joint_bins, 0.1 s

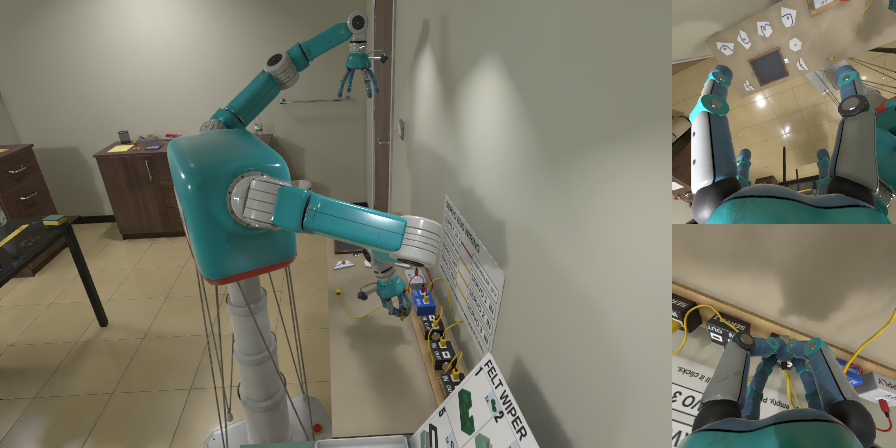R joints 64 51 -100 112 48 -73 49, 385 -275 99, 21 -25 -95, 77 64 0, 12, tips 0 -8 117, -2 0 113, 0 17 123, -17 0 123. L joints 122 40 -88 39 -64 115 -62, 530 218 651, 0 0 -100, 0 -100 0, 126, tips 0 73 123, 73 0 123, 0 -73 123, -73 0 123. Torso joints 604. Base. Camera -162 -1034 868, 38 81 -45, 90 -44 -4

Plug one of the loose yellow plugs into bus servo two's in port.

127 127 130 123 120 131 139 0 128 128 128 128 128 128 128 128 128 128 128 128 128 128 128 127 128 128 127 255 128 128 128 128 128 128 128 128 128 128 128 128 128 128 128 128
